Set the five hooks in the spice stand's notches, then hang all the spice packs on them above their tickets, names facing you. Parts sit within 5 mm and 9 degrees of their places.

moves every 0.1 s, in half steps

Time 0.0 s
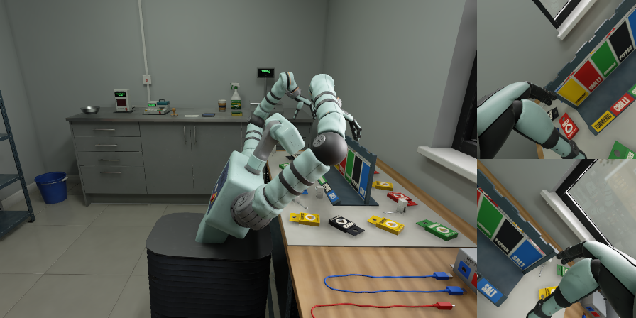C519 R595567497500600500600500497081t513490603i518589604m503590605e561557432 L584568596500600500400500503081t513510603i518411604m503410605e525580628

R497498498 L497496498
R494490498e493490500 L494490498
R491474498501500498500e475466496 L490474497501500498500e477470497
R488456499500500497500e464444495 L486458499500500497500e458444496
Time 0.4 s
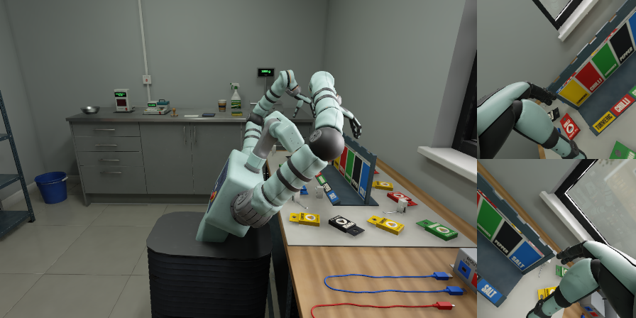C519 R595565497500600500600500497081t513490603i518589604m503590605e558553432 L584565596500600500400500503081t513510603i518411604m503410605e522577628

R487444497500500497500e461432498 L484446498500500497500e452428494
R491440498e463432502 L491440498e453416486
R500448497e472440501 L498446499e458420486
R505456496e479446501 L504456498e466428489
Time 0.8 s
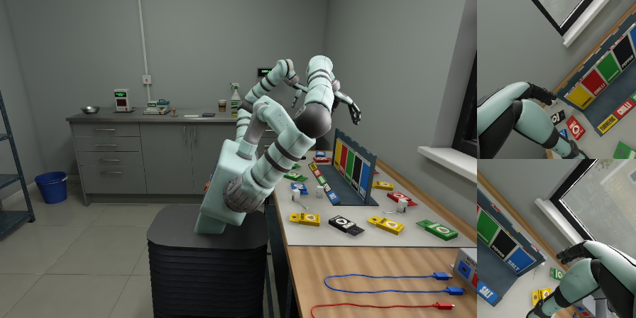C519 R593551497501600500600499497081t513490603i518589604m503590605e549538432 L581552596501600500400501503081t513510603i518411604m503410605e511559625

R505460496e482450501 L504460498e470432490
R501460498e483452502 L501460498e471434488
R500462497e486454502 L500460497e474434488
R501464496e486454502 L501462498e475432486
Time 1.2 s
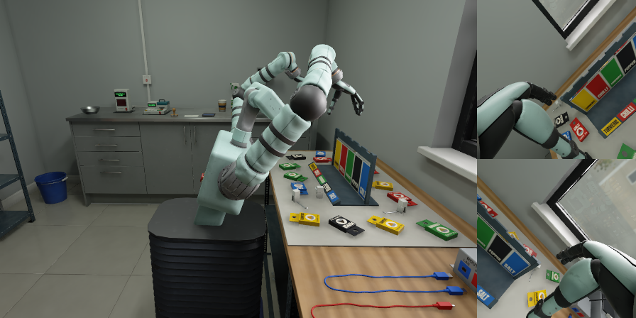C519 R594543497501600500600499497081t513490603i518589604m503590605e544527432 L582544596501600500400501503081t513510603i518411604m503410605e504544622

R502472497502500501500e490456500 L504472498500500500500e480438490
R507488498e496470499 L504486498e488454493
R507500498 L504498498
L502500497500500500500
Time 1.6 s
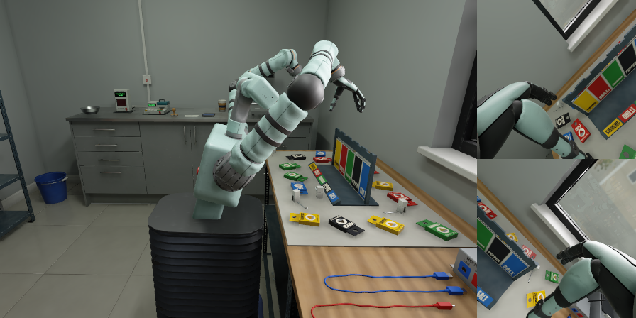C519 R595541497500600500600500497081t513490603i518589604m503590605e543520432 L583542596500600500400500503081t513510603i518411604m503410605e501535621

R500496497500500500500 L501496498
hold
hold
B503500500
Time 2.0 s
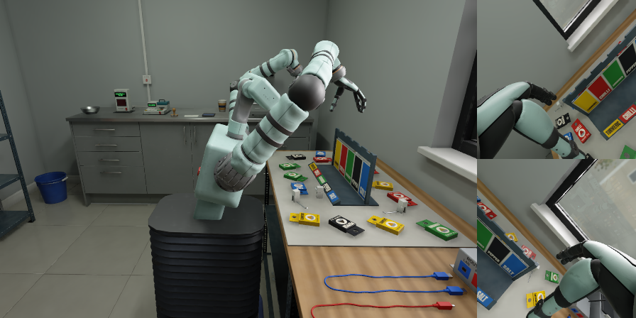C519 R595541497500600500600500497081t513490603i518589604m503590605e543520432 L584542596500600500400500503081t513510603i518411604m503410605e501535621

B510499501
B515499502
B513499502
L502498497
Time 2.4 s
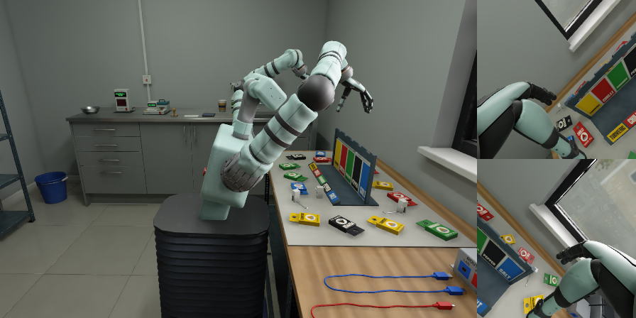C519 R603542497499600500600501497081t513490603i518589604m503590605e548520432 L591543596500600500400500502081t513510603i518411604m503410605e506535620

hold
hold
hold
hold
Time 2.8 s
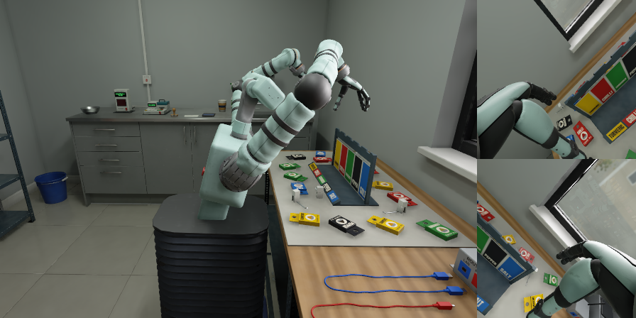C519 R599540497501600500600499497081t513490603i518589604m503590605e548520432 L587541596501600500400501503081t513510603i518411604m503410605e505535621

hold
hold
hold
hold
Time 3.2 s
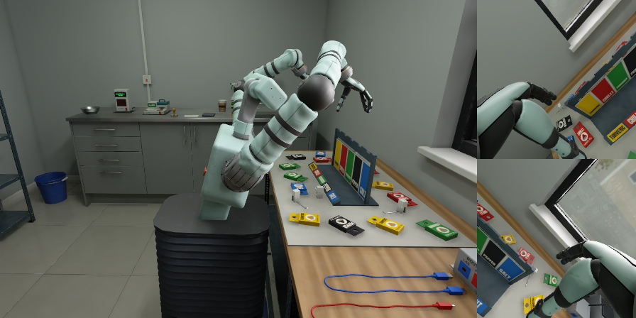C519 R601541497500600500600500497081t513490603i518589604m503590605e548520432 L589542596500600500400500502081t513510603i518411604m503410605e506535620

hold
L492508507500494500500t500495501i500505501m500506500e505514514
L489522521500486500500t500489501i500511501m500511500e507534530
L480538540500478500500t500489501i500512501m500512500e502552544
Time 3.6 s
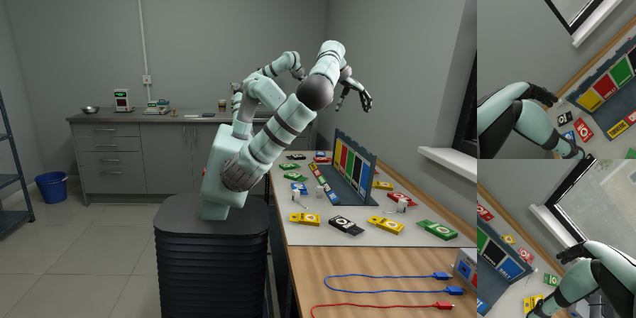C519 R601541497500600500600500497081t513490603i518589604m503590605e548520432 L587545599501600500400501495072t513503605i518419606m503418605e506539624

R498498499 L471550551500470500500t500488500i500512500m500512500e493560545
L467558553502466501500t500489500i500511500m500512500e468544528
L466562554502464501500t500488500i500511500m500512500
L464562560502462501500t500493500i500503500m500502500
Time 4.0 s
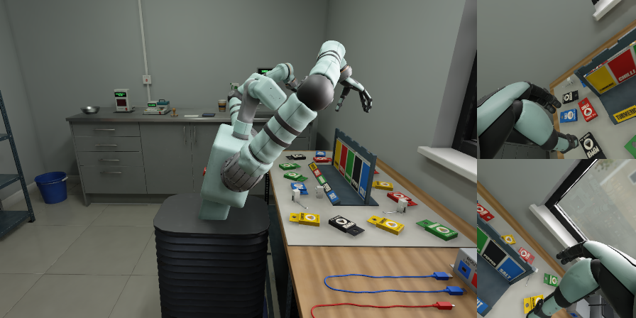C519 R601541497500600500600500497081t513490603i518589604m503590605e548520432 L582557610501600500404501473048t513492605i518431606m504431605e498548630

L463564562502462501500t500499500i500501500m500501500
L464564563502462501500t500501500i500501500m500501500e444506487
L466564564500462500500t500489499i500509499m500506499e462524501
L467566563500462500500t500499500i500501500m500502500e468528503
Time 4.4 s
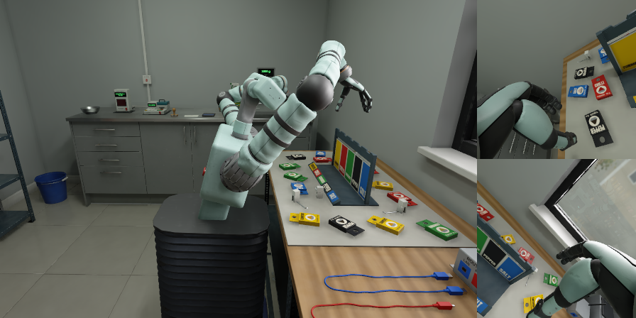C519 R601541497500600500600500497081t513490603i518589604m503590605e548520432 L573574626501600499417500444037t513485604i518437605m504435605e484550627

L468566561502460501500t500495500i500504500m500502500e471514495
L467564560502460501500t500503500i500498500e475510493
L467562560502462501500i500499500e481514498
L465562562502462501500t500502500e485510496
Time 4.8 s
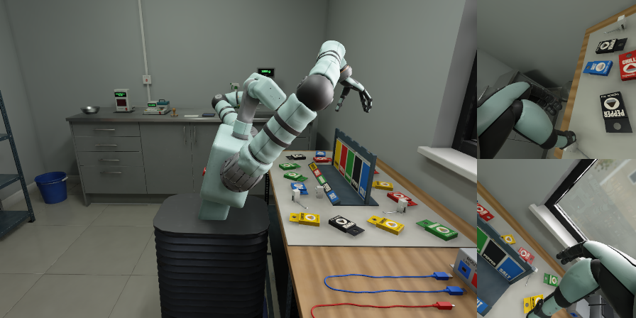C519 R601541497500600500600500497081t513490603i518589604m503590605e548520432 L567590640500600499437500422038t513486604i518436605m504435605e477554626

L467564563502462501500e491500496
L467564563502462501500e497494498
L468562561503462500500e503494500
L470562555503466500500e510496503
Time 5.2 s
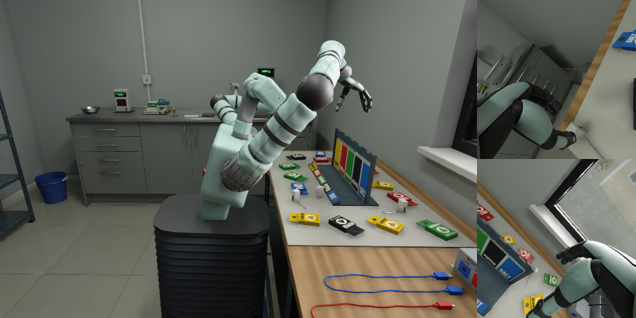C519 R601541497500600500600500497081t513490603i518589604m503590605e548520432 L560605654500600500461500408039t513487605i518435605m504435605e475553625

L475558546502472501500e515498507
L484544531502480501500
L491530516500490500500
L494514505500496500500
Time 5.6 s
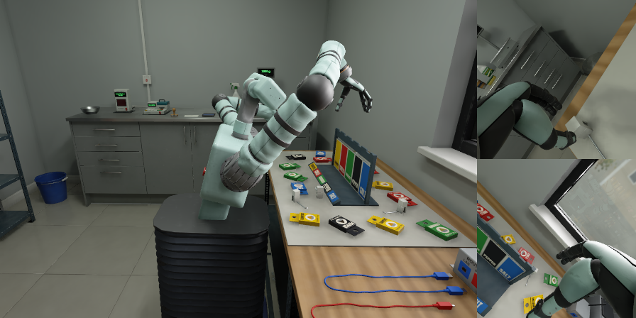C519 R601541497500600500600500497081t513490603i518589604m503590605e548520432 L557614660500600499473499404039t513487605i518435605m504435605e477553626

hold
hold
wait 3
L500494497
L498492496
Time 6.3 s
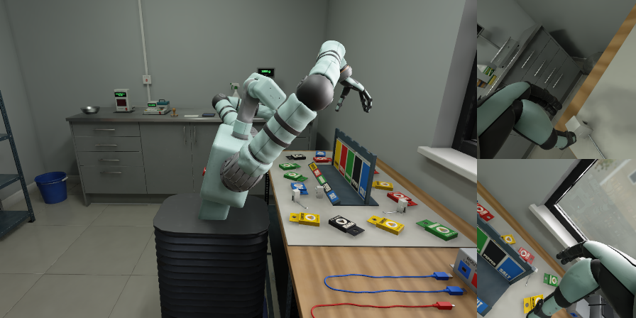C519 R601541497500600500600500497081t513490603i518589604m503590605e548520432 L557614660500600500473500404039t513487605i518435605m504435605e478553626

hold
hold
L498502499
L498512499
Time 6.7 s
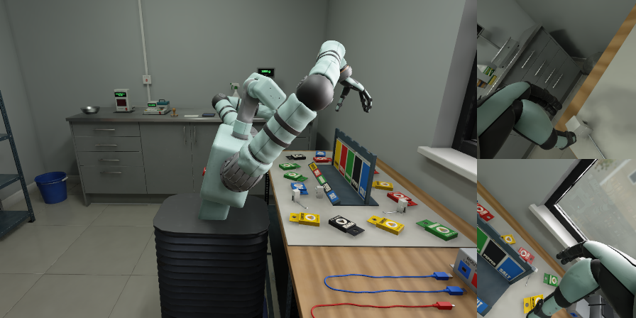C519 R601541497500600500600500497081t513490603i518589604m503590605e548520432 L557614660500600500473500404039t513487605i518435605m504435605e478553626

L498524499501498498500
L500530500t500497500i500503500m500503500
L500530500t500495500i500505500m500505500
L500526500t500495500i500505500m500505500e510510510
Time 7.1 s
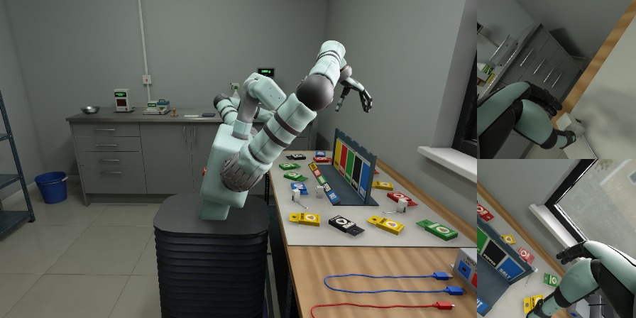C519 R601541497500600500600500497081t513490603i518589604m503590605e548520432 L557621660500600500474500403034t513485605i518438605m504438605e480553627

L498516499t500495500i500505500m500505500
L498508499t500495500i500505500m500505500
Lt500496500i500505500m500505500
Lt500495500i500506500m500505500
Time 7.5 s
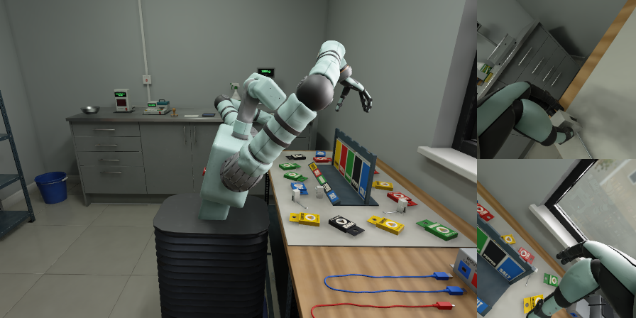C519 R601541497500600500600500497081t513490603i518589604m503590605e548520432 L557624660500600500474500403023t513479605i518444605m504444605e480554628

Lt500495500i500506500m500505500
Lt500495500i500506500m500505500
Lt500499500i500502500m500501500
Lt500491498i500505498m500502499
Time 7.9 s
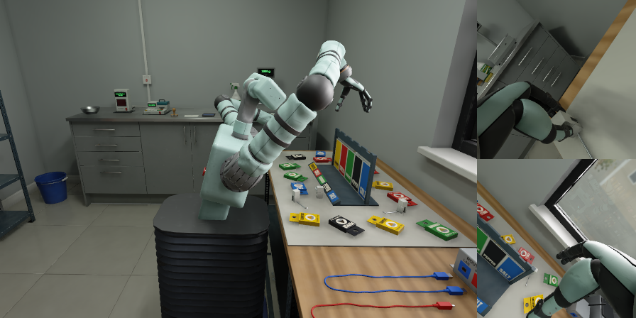C519 R601541497500600500600500497081t513490603i518589604m503590605e548520432 L557624660500600500474500403017t513478605i518448606m504447606e480554628

Lt501484495i499509496m500504498
Lt502479493i499512495m500506497
L497494498t502481493
L497486498t502480493i500514495m500507497
